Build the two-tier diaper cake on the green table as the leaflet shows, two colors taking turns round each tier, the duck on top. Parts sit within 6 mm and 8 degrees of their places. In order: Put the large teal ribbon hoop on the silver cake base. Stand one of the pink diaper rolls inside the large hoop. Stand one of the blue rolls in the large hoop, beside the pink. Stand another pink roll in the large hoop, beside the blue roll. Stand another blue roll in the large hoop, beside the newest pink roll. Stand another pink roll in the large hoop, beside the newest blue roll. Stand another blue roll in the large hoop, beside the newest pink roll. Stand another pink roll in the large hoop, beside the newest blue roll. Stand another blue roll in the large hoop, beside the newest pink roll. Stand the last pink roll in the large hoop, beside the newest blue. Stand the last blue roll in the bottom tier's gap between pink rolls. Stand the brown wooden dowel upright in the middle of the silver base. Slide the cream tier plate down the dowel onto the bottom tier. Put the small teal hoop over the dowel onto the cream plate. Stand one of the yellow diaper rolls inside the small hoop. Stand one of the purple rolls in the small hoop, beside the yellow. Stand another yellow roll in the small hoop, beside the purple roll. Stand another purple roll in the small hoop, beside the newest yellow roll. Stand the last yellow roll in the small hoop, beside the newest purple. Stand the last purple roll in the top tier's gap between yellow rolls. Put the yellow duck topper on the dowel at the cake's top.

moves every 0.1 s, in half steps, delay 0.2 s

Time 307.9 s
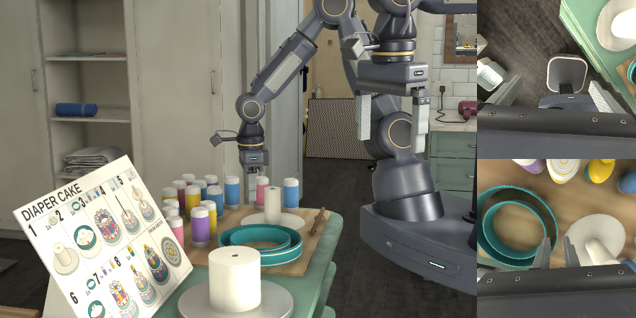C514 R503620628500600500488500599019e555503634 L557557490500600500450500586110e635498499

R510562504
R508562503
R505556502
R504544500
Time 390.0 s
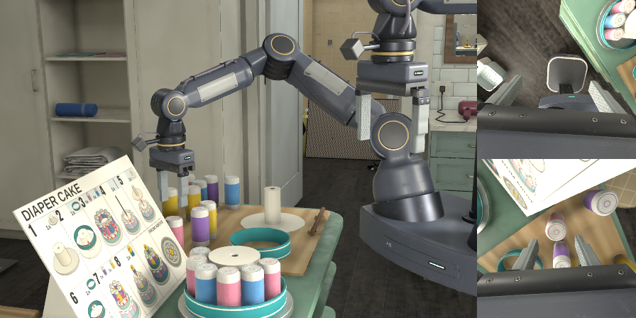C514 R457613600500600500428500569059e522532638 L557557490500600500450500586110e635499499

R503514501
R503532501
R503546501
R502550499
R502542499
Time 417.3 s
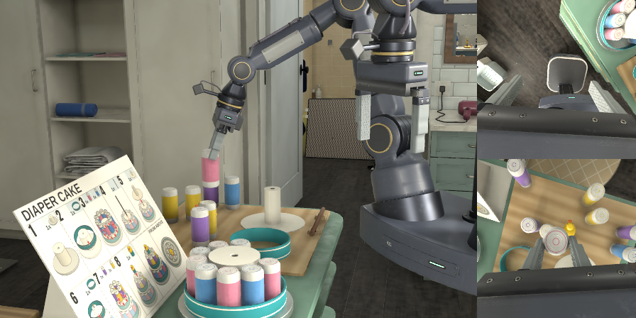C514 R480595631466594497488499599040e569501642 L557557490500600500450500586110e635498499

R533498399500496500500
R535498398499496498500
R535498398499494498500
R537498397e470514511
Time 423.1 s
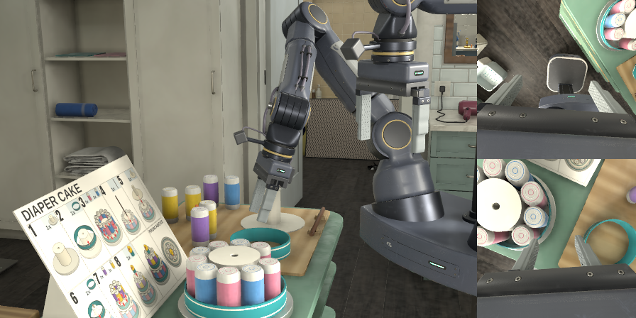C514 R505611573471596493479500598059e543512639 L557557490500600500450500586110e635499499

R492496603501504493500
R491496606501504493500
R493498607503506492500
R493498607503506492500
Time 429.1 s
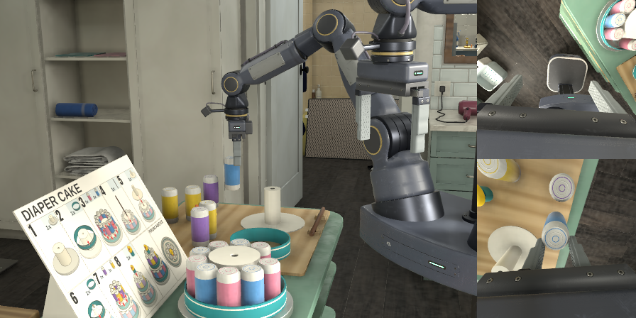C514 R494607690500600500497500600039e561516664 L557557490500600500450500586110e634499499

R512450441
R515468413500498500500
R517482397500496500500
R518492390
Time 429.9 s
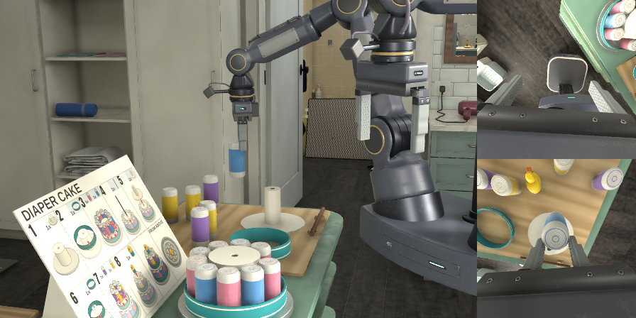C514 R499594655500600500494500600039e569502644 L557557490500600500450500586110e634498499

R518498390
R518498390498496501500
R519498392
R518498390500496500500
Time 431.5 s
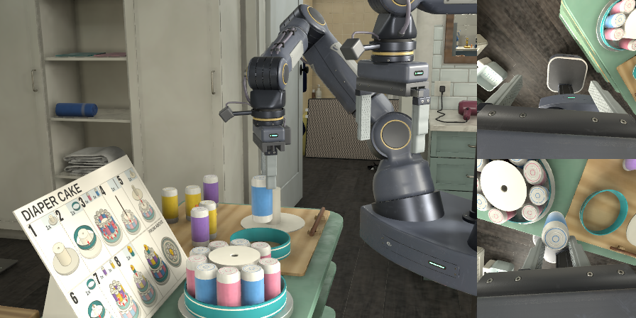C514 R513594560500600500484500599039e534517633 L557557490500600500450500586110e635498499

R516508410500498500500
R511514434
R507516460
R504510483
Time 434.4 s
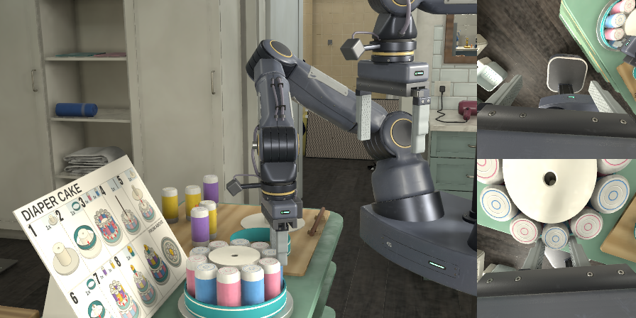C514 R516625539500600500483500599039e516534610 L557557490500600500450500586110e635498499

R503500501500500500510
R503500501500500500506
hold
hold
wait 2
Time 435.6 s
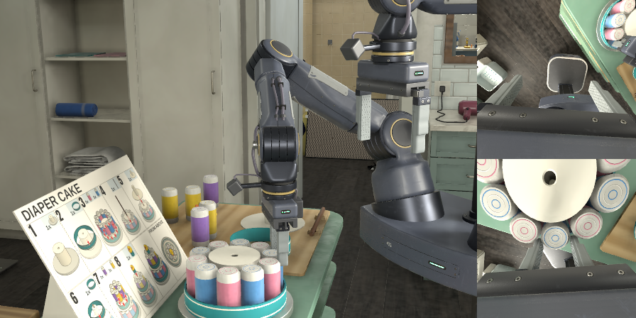C514 R516622539500600500483500599045e518531611 L557557490500600500450500586110e635498499

R516470554501516491500
R523486569501526487500
R523498570502532484500
R520502563499534483500
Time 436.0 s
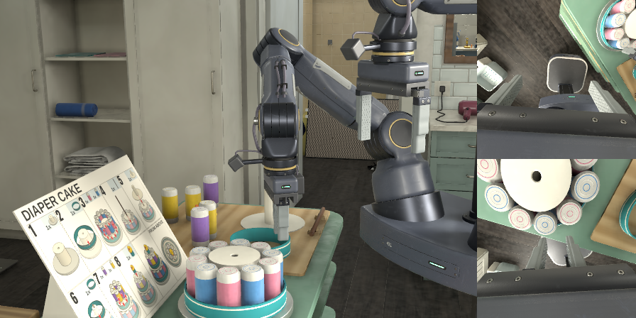C514 R518613548504600500492500600031e522526622 L557557490500600500450500586110e635498499

R520504561498534481500
R521506559497534484500e521494554
R520506557497532484500e525494553
R519506559497534484500e533490553
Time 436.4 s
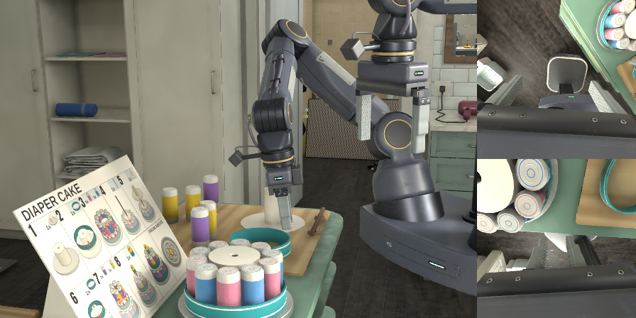C514 R522614561516599497516500599031e528523634 L557557490500600500450500586110e635498499

R518506558496532484500
R521506559493532483500
R520506557491534484500
R517506556492532486500
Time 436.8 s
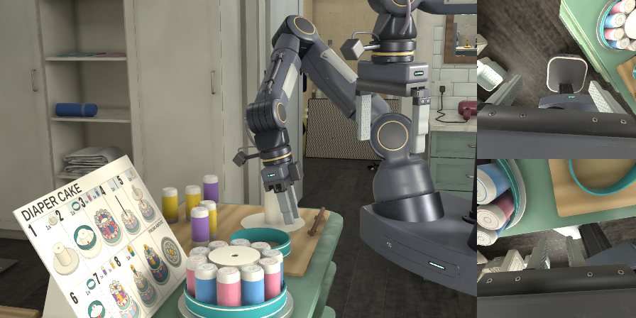C514 R526616574526596488540500591031e536520645 L557557490500600500450500586110e635499499

R518504558492532486500
R518504558490532487500
R518506558490534487500e552488535
R517506556489532489500
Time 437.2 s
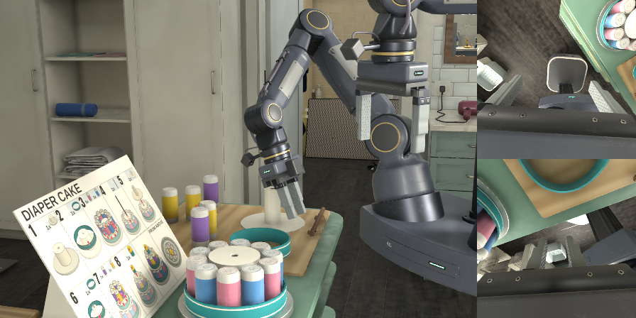C514 R530617586532591475562500579031e548516654 L557557490500600500450500586110e635499499

R518506558489534489500
R518506558487534490500
R518506558487532490500
R519506559485532491500
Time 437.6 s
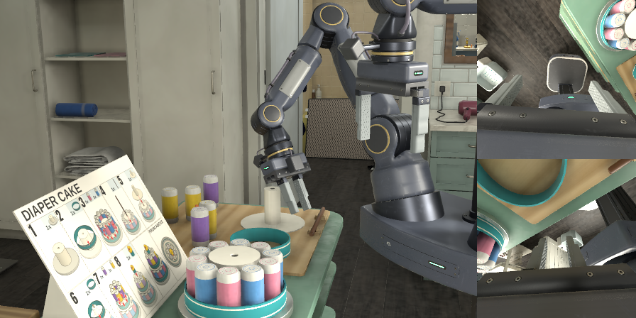C514 R533618598531586459580500560031e559513658 L557557490500600500450500586110e635499499

R518506558485532491500
R518506558486532493500e539504520
R516506558484532494500e535504522
R516506558485534496500e525500509
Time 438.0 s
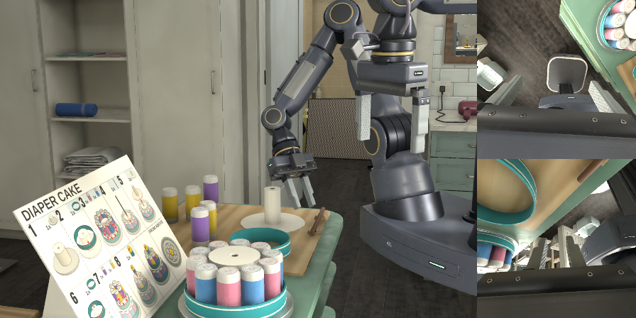C514 R536620611524578443592500539031e568512662 L557557490500600500450500586110e634499499

R517506556485532496500e516498502
R517506556485532496500e510502504
R516506558484534498500e507506512
R517506560483534501500e505510517
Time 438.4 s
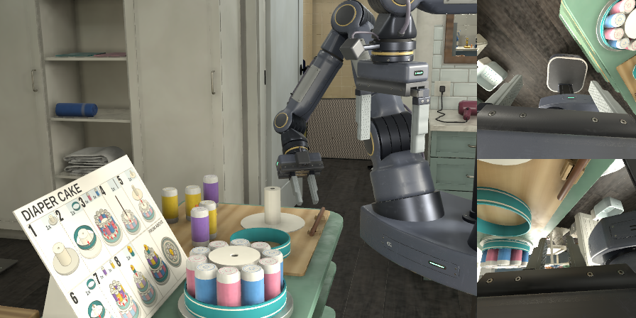C514 R539621623511570430599500515031e573513664 L557557490500600500450500586110e634499499

R516506558483532501500e502516521
R516508558485532500500e501520523
R519514566486530502500e500526530
R520518568488524503500e497534534
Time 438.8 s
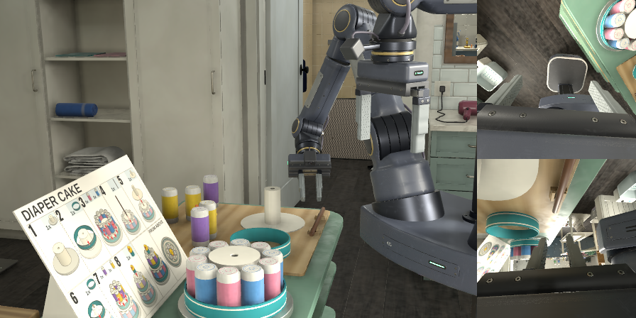C514 R542623636492561421599500490031e574516668 L557557490500600500450500586110e634498499

R514520553492514501500e490530528
R510522535497508499500e487526521
R506514515e491514510
R504504505
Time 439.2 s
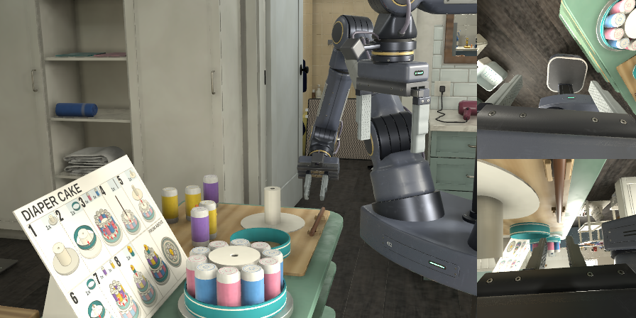C514 R546627649479554419597500475031e572522674 L557557490500600500450500586110e634499499

hold
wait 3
R501498497
R500498496
hold
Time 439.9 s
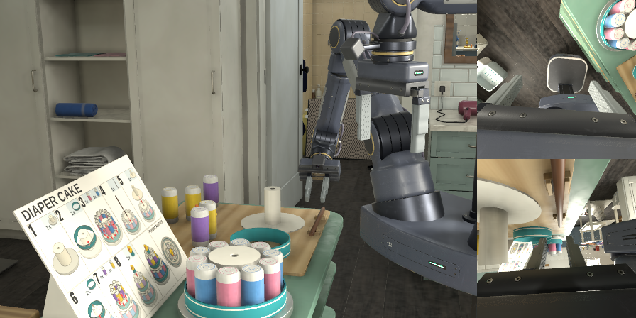C514 R546628650478555419597500474031e572522675 L557557490500600500450500586110e634499499

hold
R502500499
hold
R506508498
R510524498e487520514
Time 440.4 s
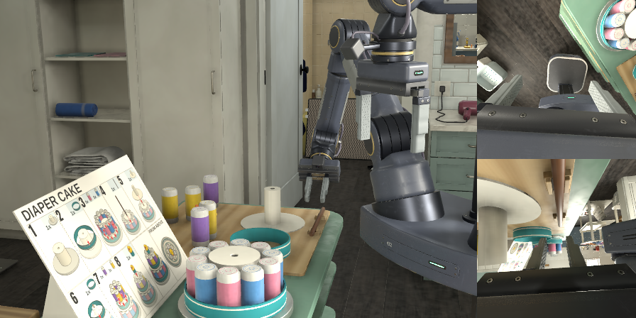C514 R546628650478555419597500474031e572522675 L557557490500600500450500586110e634499499

R512544497e482534525
R512558497e488546533
R510554498 L502500499
R506540498
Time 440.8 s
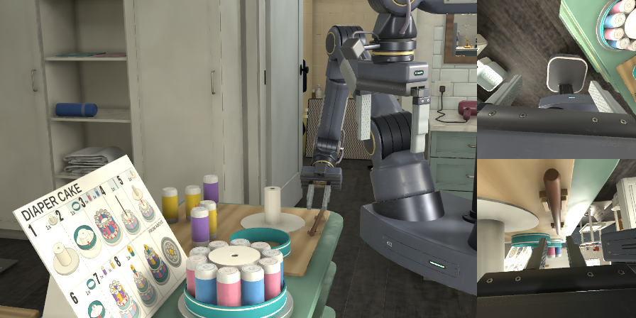C514 R548637649478554419597500474031e569529680 L557557490500600500450500586110e634498499

R502524499
R502510499
R502502499
hold
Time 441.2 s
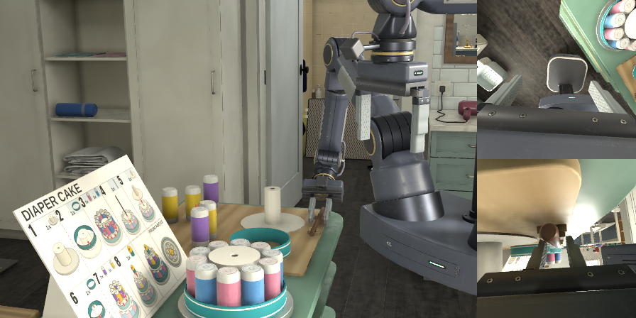C514 R548643649478554419597500474031e569535683 L557557490500600500450500586110e634498499

R502498499501500502470
hold
hold
hold
hold
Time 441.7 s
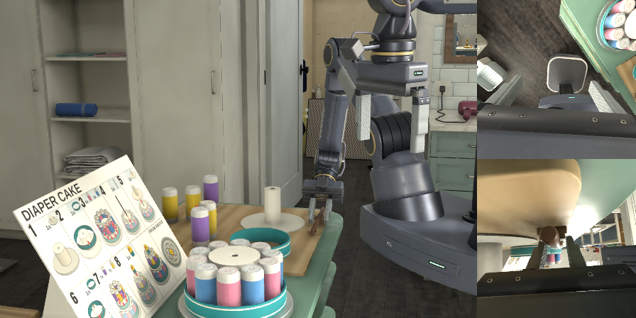C514 R548643649478555419597500474030e569535683 L557557490500600500450500586110e634498499

hold
hold
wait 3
R502478499
R501456497
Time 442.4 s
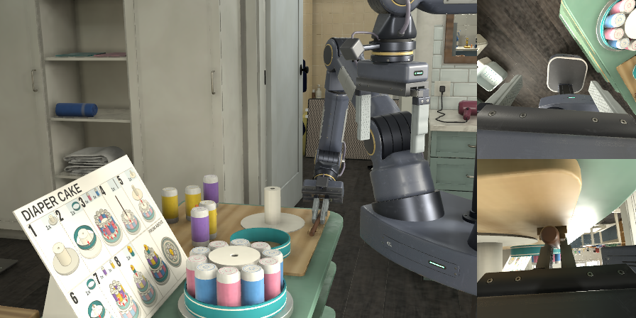C514 R548643649478555419597500474011e569535683 L557557490500600500450500586110e634498499

R497434488502498499500
R492420475506494498500
R481424456514486496500
R474438439522480495500
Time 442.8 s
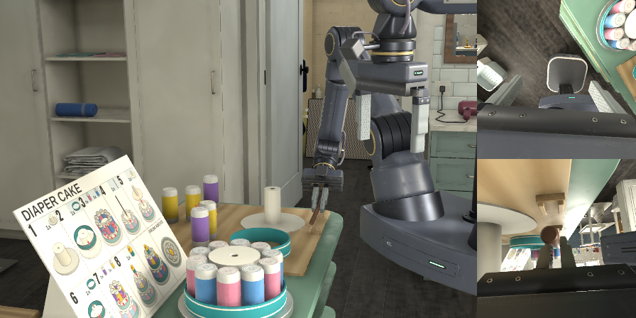C514 R547631647480557420597500476011e569522673 L557557490500600500450500586110e634498499

R472454434526478495500
R473462436527478497500
R472468434528476499500
R472472434527476502500
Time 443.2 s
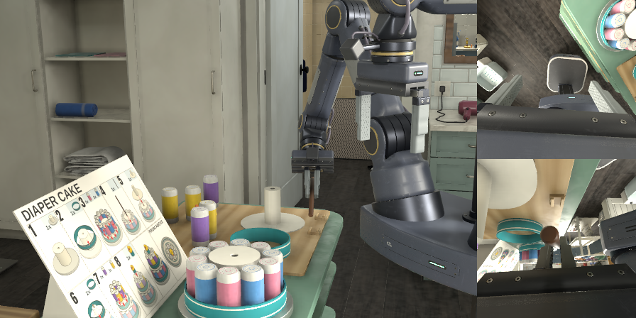C514 R541620633494571430600500492011e568506653 L557557490500600500450500586110e634498499

R472472434527478502500
R473470436527478502500
R470470435528478503500
R469472433526476504500
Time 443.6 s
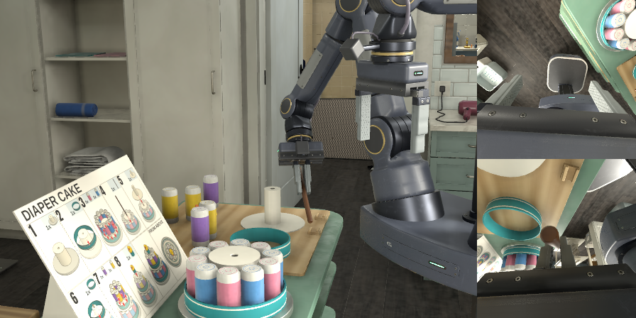C514 R535615621504583444600500507011e571500641 L557557490500600500450500586110e634498499

R470472435527476506500
R471472436527478506500
R470472435527478508500
R470472435525478509500
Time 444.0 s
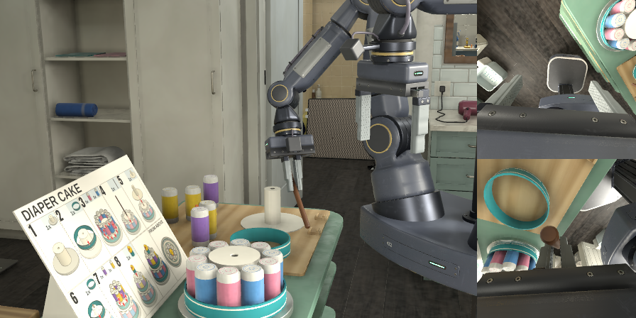C514 R528608605510594467596500527011e577498636 L557557490500600500450500586110e634498499

R470472435524478510500
R470472435524478511500e429530537
R469472437523478514500e414538528
R466470436523478514500
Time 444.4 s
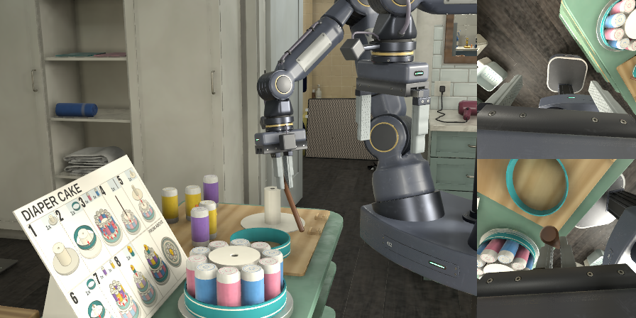C514 R521602590507599487590499544011e566502642 L557557490500600500450500586110e634498499

R467470433524478516500
R469470433524478516500
R470472435522476517500
R468472435521476519500
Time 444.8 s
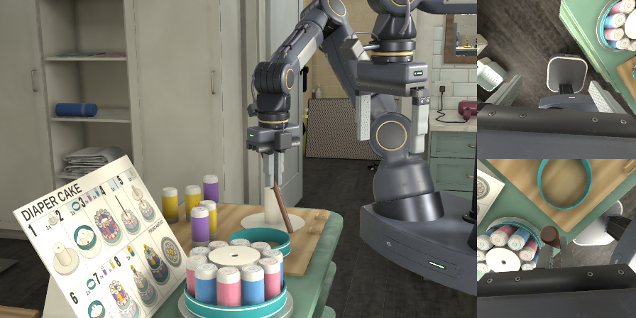C514 R513596576496600505582500558011e546510640 L556557490500600500450500586110e635499499

R469472437521478519500
R469470433519476520500
R467470433520476522500e456524423
R468470435518476523500
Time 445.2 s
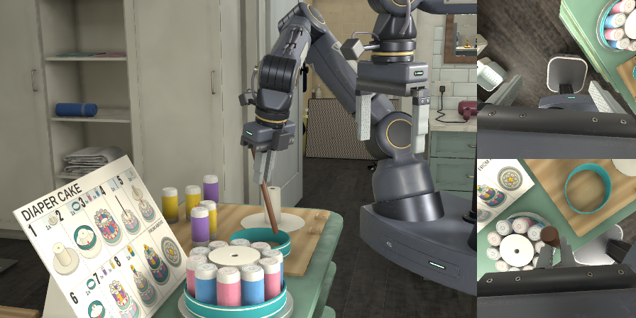C514 R506590561481596519570500572011e533515625 L557557490500600500450500586110e635499499

R467472432516476523500
R465474428516476523500
R464484426513480521500
R466498430509486516500
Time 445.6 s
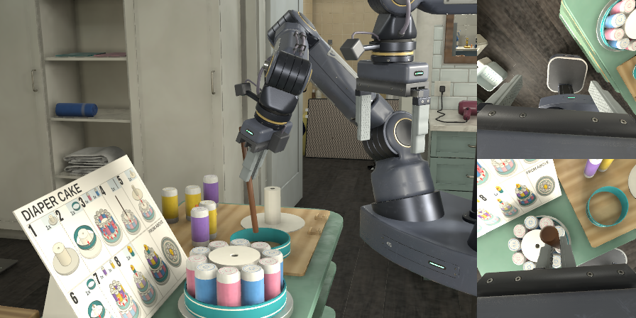C514 R498584547461588526556500583011e528519608 L557557490500600500450500586110e635498499

R475516452504492509500e484530448
R488524477502496504500e485524474
R498518494
hold
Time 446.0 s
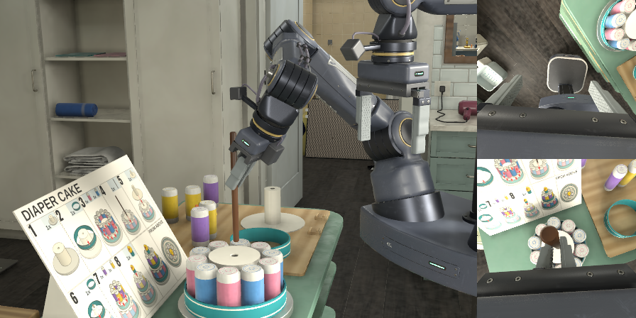C514 R493587536453584528550500586011e525524597 L557557490500600500450500586110e635499499

hold
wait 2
R501498502
R500498504
hold
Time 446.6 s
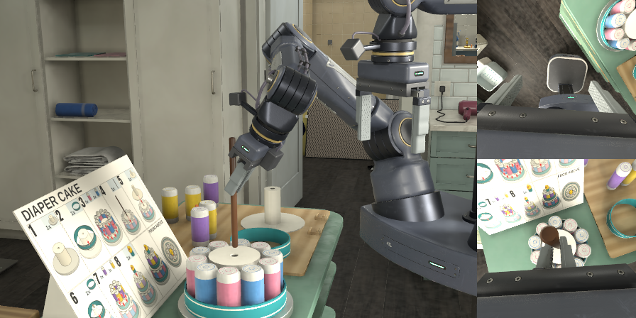C514 R493587535453584527550500586011e525524596 L557557490500600500450500586110e635498499

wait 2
R503500501
R503506501
R501510502
R502510504
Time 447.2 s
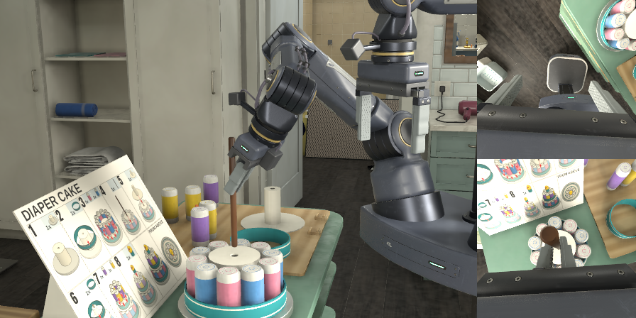C514 R493588536453584527550500586011e525524597 L557557490500600500450500586110e635498499

R502510504
R501510502
R503510501
R503510501
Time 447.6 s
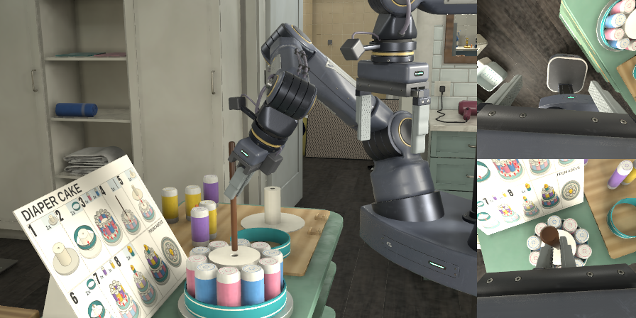C514 R493590536453584527550500586011e524525596 L557557490500600500450500586110e635498499

R501510502
R501510502
R503510501
R503510501
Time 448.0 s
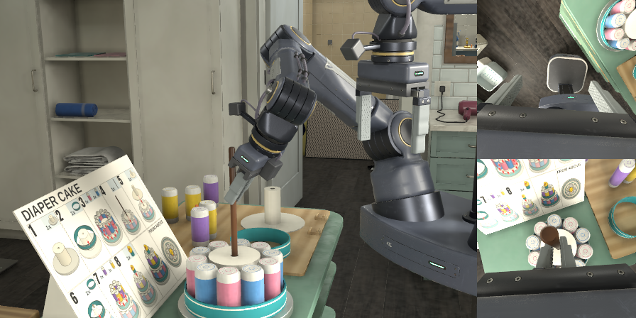C514 R493593536453584527550500586011e524526596 L557557490500600500450500586110e635498499

R503508501
hold
R501500502
hold
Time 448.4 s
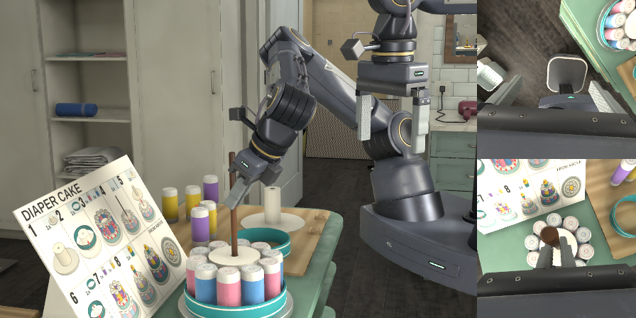C514 R493595536453584527550500586011e524526596 L557557490500600500450500586110e635498499

hold
R503514501
R503530501
R501542502
R501544502e484524494
